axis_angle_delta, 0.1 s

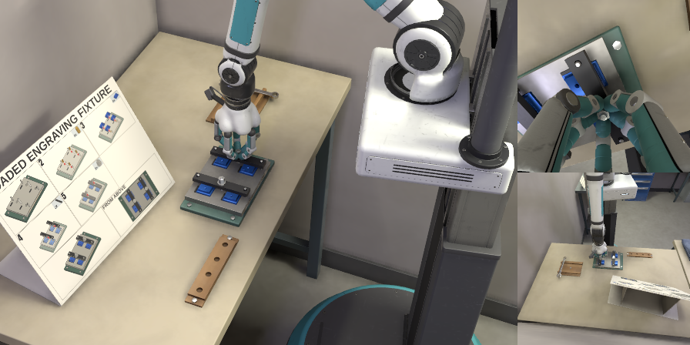R 452 -72 63, 0 0 -100, -100 0 0, 11, tips 0 -13 145, 12 -4 145, 8 11 146, -9 11 146, -13 -5 145. Base. Camera 157 1304 1364, 13 -70 -70, -98 -18 1

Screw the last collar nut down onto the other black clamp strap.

position: 0.0 0.0 0.1; rotation: -0.02 0.00 1.00 21.0; gripper: 1.2; thumb: 0.0 -0.1 0.0; index: 0.1 0.0 0.0; middle: 0.1 0.1 0.0; ring: 0.0 0.0 0.0; little: 0.0 0.0 0.0
base: 0.0 0.0 0.0
